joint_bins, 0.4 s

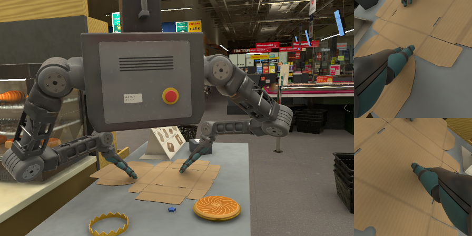R joints -1 55 -25 108 58 -60 -26, 397 -311 837, -16 -20 -97, 60 76 -25, 29, tips 56 104 74, 27 141 100, 5 155 100, -17 145 98. L joints 15 30 -47 107 35 -73 -9, 397 87 839, -13 22 -97, -52 82 26, 30, tips 55 -104 75, 27 -143 97, 4 -153 102, -17 -145 97. Torso joints 454. Base. Camera -894 128 1344, 95 -24 -17, -25 -97 -4

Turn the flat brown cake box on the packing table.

126 130 124 134 131 128 116 69 128 128 128 128 128 128 127 126 130 128 128 128 131 133 131 124 137 131 116 74 128 128 128 128 128 128 128 127 127 128 128 128 128 128 128 128
